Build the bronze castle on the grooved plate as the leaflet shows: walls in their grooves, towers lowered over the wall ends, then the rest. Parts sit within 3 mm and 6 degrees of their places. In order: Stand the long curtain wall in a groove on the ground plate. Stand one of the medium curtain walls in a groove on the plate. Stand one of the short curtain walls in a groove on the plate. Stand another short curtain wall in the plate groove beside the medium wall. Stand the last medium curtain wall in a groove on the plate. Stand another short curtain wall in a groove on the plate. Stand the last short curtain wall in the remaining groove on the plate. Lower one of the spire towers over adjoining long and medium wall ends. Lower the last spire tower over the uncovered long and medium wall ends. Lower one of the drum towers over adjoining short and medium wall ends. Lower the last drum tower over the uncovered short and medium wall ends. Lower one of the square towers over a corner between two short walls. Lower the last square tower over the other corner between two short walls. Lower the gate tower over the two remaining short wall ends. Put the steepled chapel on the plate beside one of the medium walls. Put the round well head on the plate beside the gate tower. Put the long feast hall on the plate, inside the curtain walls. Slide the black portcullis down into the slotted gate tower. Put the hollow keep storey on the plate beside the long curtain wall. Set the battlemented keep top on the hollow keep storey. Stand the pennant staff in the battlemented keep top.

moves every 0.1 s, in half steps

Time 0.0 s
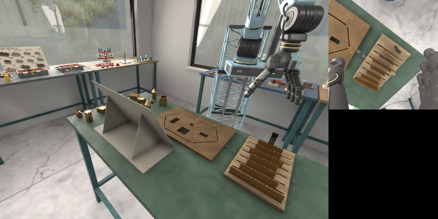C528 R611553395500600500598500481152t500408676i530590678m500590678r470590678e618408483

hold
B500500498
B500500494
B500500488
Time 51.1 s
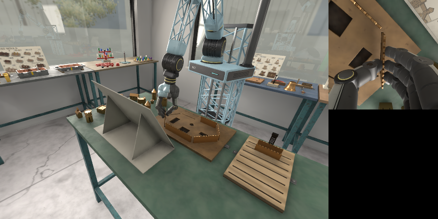C528 R500599435491600501401491506000t500488676i530510678m500510678r470510678e541423464

R501510502
R501502502
hold
R500500500
hold
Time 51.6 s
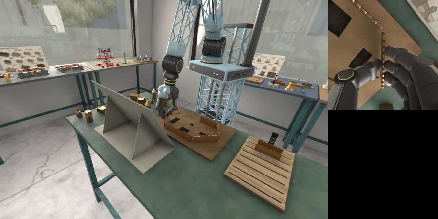C528 R500600435491600501401491506000t500488676i530509678m500510678r470510678e540424463

hold
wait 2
R500500500500502500500
R500502500
R500504500500502500500
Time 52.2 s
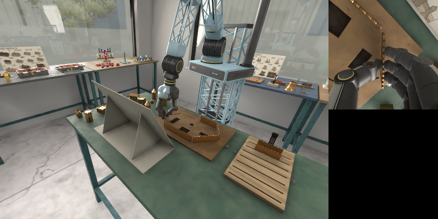C528 R500601435491600501401491508000t500488676i530509678m500510678r470510678e540424463

R500506500
R500508500500502500500
R500508500
R500508500
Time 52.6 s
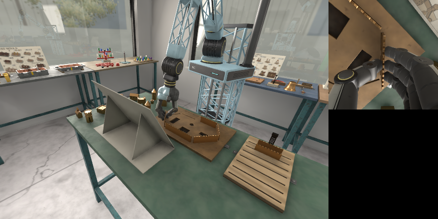C528 R500603435491600501401491509000t500488676i530509678m500510678r470510678e539426461

R500508500
R500506500
hold
hold
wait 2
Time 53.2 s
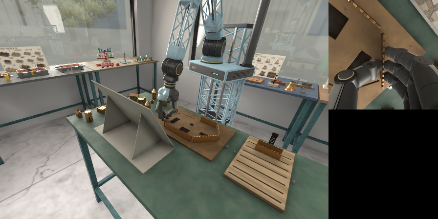C528 R500604435491600501401491509000t500488676i530509678m500510678r470510678e538427460

Rt500509497i500494498m500496499r500495498
Rt500503499i500498499m500499499r500498499
R501496502t500499500i500501500m500501500r500501500
R501492502
R500476500t500499500i500501500m500501500r500501500
R506464495500498500500m500501500r500501500
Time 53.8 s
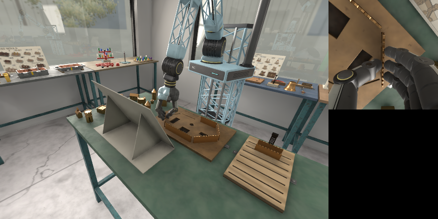C528 R500601435491600501401491509003t500486676i530511678m500512678r470512678e540425462

R534466481500492500500t500497500i500503500m500503500r500503500
R565478465500486500500t500494500i500507500m500507500r500506500
R584486451502480499500t500490500i500510500m500510500r500509500
R590492448502478499500t500491500i500510500m500509501r500509500
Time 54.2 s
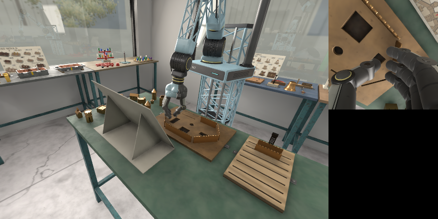C528 R512596428491600500400491499013t500481676i530516678m500517678r470517678e550421462

R589494447502480499500
R592494447502480499500m500503500
R592494447499478498500
R592494447499478498500
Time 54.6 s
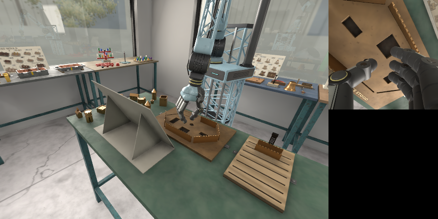C528 R532595416492600499402492483024t500475676i530523678m500523678r470523678e563420457

R590494448500478497500
R592494447502478499500
R592494447500480500500
R592494447499480498500
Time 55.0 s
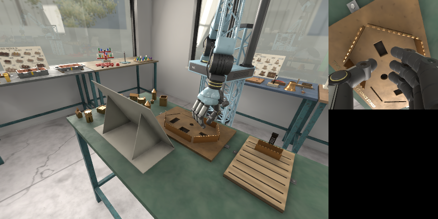C528 R552593405492600499406492467025t500475676i530523678m500523678r470523678e575421454

R592492447499478498500
R590494448499478498500
R592494447499480498500
R590494448500480497500
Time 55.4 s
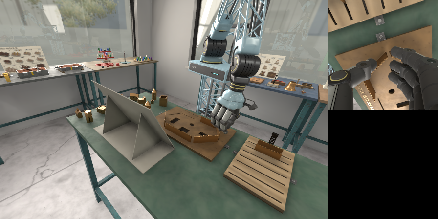C528 R572592393493600497412492453025t500475676i530523678m500523678r470523678e585422452

R590494448500478497500e531512487
R590494448500478500500e532514485
R592494447500478500500e535516485
R592494447499480498500
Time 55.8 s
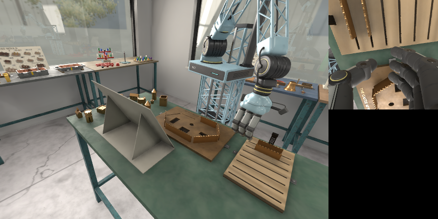C528 R592591382494600497421493439025t500475676i530523678m500523678r470523678e593426448

R587494448499480498500
R580496452497480500500
R564510463499484498500
R543522476499490498500
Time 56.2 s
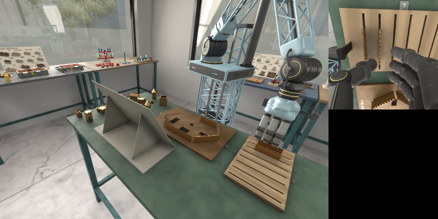C528 R609591371495600495430493429025t500475676i530523678m500523678r470523678e600430444

R519526489
R506522498
R498512501
R498506501
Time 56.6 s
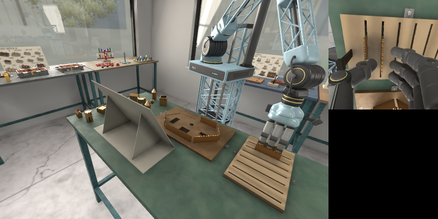C528 R612595370495600495432493427025t500475676i530523678m500523678r470523678e601434441

hold
hold
hold
R500512500t500505500i500496500m500497500r500496500
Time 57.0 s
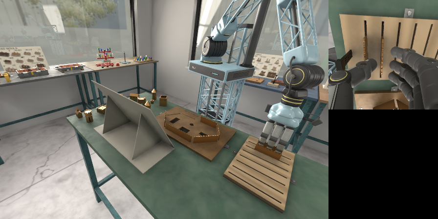C528 R612596370495600495432493427025t500475676i530523678m500523678r470523678e601434441

R500526500t500506499i500494500m500495500r500494500
R500534500t500506500
R500532500t500506500i500494500m500495500r500494500
R498524501t500505500i500494500m500495500r500494500
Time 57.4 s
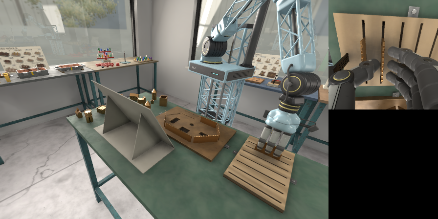C528 R612603370495600495431493427013t500482676i530517678m500518678r470517678e602438438

R500514500t500506500i500494500m500495500r500494500
Rt500506500i500494500m500495500r500494500
R501502502t500506500i500494500m500495500r500494500
Rt500506500i500494500m500495500r500494500
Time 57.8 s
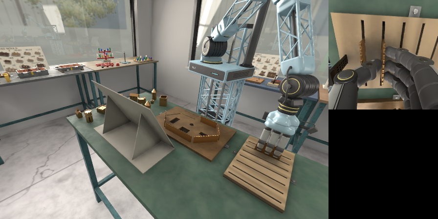C528 R612604370495600495431493427002t500487677i530511679m500512678r470511679e603439437

R498500501t500500499i500499499m500495500r500499499
Rt500503499i500497499m500498500r500497499
Rt500507497i500495498m500498499r500495498
Rt500513495i500493498m500497498r500493498
Rt500515493i500492497m500495497r500492497
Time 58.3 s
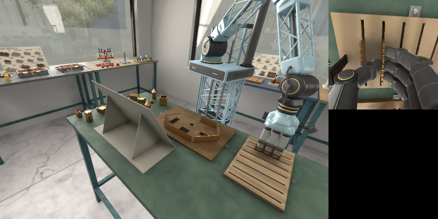C528 R612604370495600495432493427000t500487677i530510679m500510678r470510679e603439437

hold
hold
R500480500i500491496r500491496
R497456503
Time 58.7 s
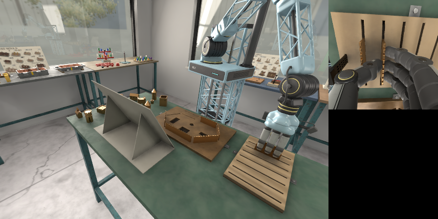C528 R612604370495600495432493427000t500488676i530510679m500510678r470510679e602438438

R486436517
R471430533
R449450555
R433476572
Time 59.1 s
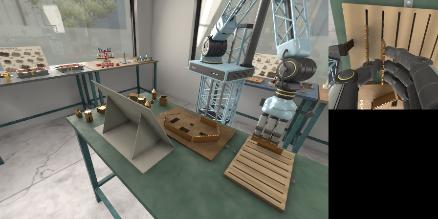C528 R605590377495600494432493428000t500488676i530510679m500510678r470510679e598427447

R425492581
R425494581
R426494583501500502500
R426494583
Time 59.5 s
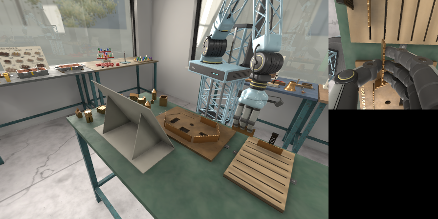C528 R589589394495600494432492427000t500488676i530510679m500510678r470510679e589419455

R425494581
R425494581500500500500
R425494581
R425494581
